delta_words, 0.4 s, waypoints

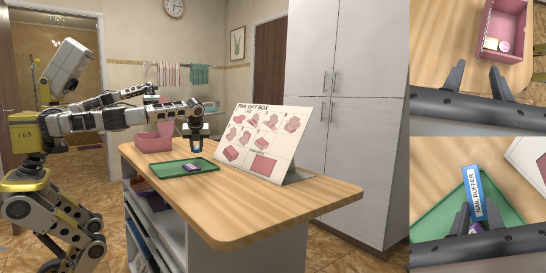R -36 245 1044, 1 89 45, 100 -1 -1, 27. L -326 126 1588, 30 76 -58, -89 0 -46, 43. Base. Camera 319, 0 18 98, 100 0 0

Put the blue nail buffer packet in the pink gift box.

R left 82 up 27 away 61 cw 24 close 3 L right 0 B500500500
